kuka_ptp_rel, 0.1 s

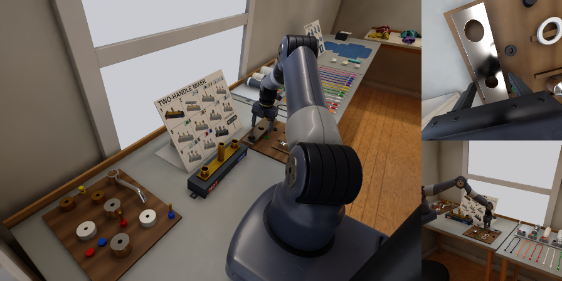R joints 58 75 47 0 57 -148, 386 -519 32, 0 0 -100, -100 -1 0, 74. Torso joints 584. Base. Camera 56 388 655, 45 -65 -61, -81 -59 3

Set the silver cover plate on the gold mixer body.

PTP_REL {A1 0.00, A2 0.00, A3 -0.03, A4 0.00, A5 0.09, A6 -0.01}
GRIP(42.0)
